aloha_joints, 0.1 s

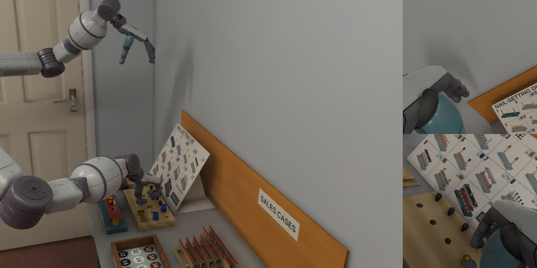R joints 51 46 -56 95 38 -50 29, 733 -223 51, 5 2 -100, 95 30 5, 11, tips 24 36 133, 26 81 135, 9 54 93. L joints 93 29 -47 90 50 -103 41, 800 131 587, 0 0 -100, -100 0 0, 119, tips 22 14 152, 30 -130 154, 6 -130 154. Torso joints 547. Base. Camera 236 -1608 888, 44 83 -34, 89 -45 5
[1.626, 0.498, -0.814, 1.568, 0.867, -1.799, 0.713, 1.00, 0.022, 0.014, 0.152, 0.030, -0.130, 0.154, 0.006, -0.130, 0.154, 0.885, 0.806, -0.976, 1.653, 0.671, -0.866, 0.510, 0.10, 0.024, 0.036, 0.133, 0.026, 0.081, 0.135, 0.009, 0.054, 0.093, 0.547, 0.000, 0.000, 0.000]

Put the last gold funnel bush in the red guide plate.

[1.626, 0.498, -0.814, 1.568, 0.867, -1.799, 0.713, 1.00, 0.022, 0.014, 0.152, 0.030, -0.130, 0.154, 0.006, -0.130, 0.154, 0.864, 0.794, -0.976, 1.626, 0.648, -0.828, 0.509, 0.08, 0.024, 0.038, 0.133, 0.026, 0.080, 0.135, 0.009, 0.054, 0.092, 0.546, 0.000, 0.000, 0.000]
